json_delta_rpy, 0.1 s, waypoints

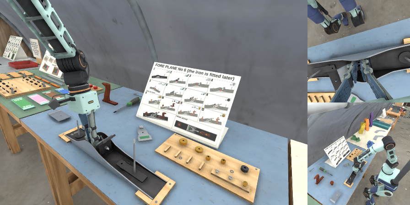R 366 188 48, 0 -22 -98, 0 98 -22, 10. Base. Camera 99 -257 423, 74 53 -41, 60 -80 4

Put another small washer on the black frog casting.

{"arm": {"position": {"x": 0.3, "y": -2.2, "z": -9.1}, "rotation": {"roll": 0.5, "pitch": 0.0, "yaw": 0.0}, "grip": 0.06}, "base": {"forward": 0.1, "left": 0.3, "turn_left": 0.0}}
